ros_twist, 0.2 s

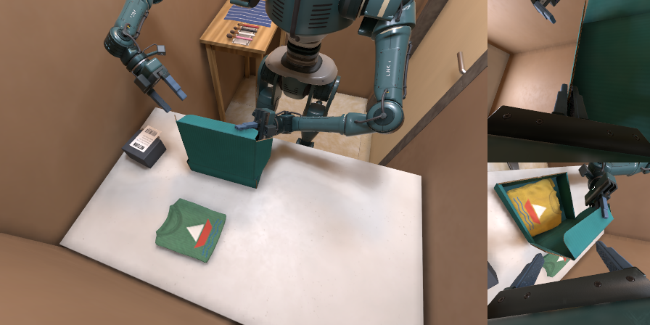R 492 -243 309, 9 71 -70, -12 70 70, 100. L 473 -25 271, 76 -47 44, 55 10 -83, 7. Base. Camera 835 209 832, -42 -26 -87, -47 88 -4

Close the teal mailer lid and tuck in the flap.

right_twist: {linear: {x: 0.000, y: 0.000, z: 0.000}, angular: {x: 0.00, y: 0.00, z: 0.00}}
right_gripper: {position: 0.100}
left_twist: {linear: {x: 0.000, y: 0.001, z: -0.010}, angular: {x: 0.03, y: -0.25, z: 0.00}}
left_gripper: {position: 0.007}
cmd_vel: {linear: {x: 0.000, y: 0.000}, angular: {z: 0.00}}
